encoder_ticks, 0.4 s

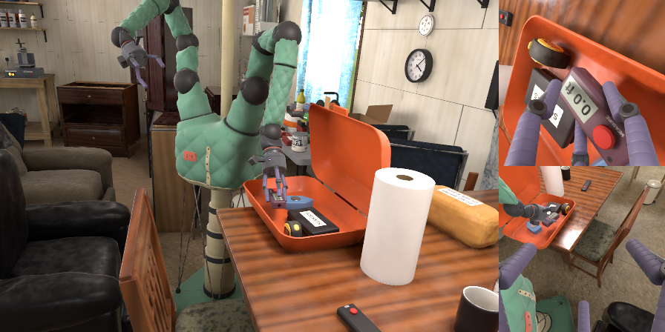R joints 3 -24 28 119 52 55 38, 379 -58 1352, 25 85 -47, 89 -1 46, 102. L joints 48 -22 75 105 3 -36 130, 345 464 998, 54 44 -71, 26 -90 -35, 53. Torso joints 375. Camera 1348 936 1497, -81 -47 -34, -52 86 4
2083,1775,2366,3399,2643,2670,2482,102,2596,1794,2897,3239,2085,1640,3528,53,375

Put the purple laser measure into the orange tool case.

2083,1774,2367,3400,2643,2670,2481,102,2603,1813,2912,3220,2075,1625,3533,44,375
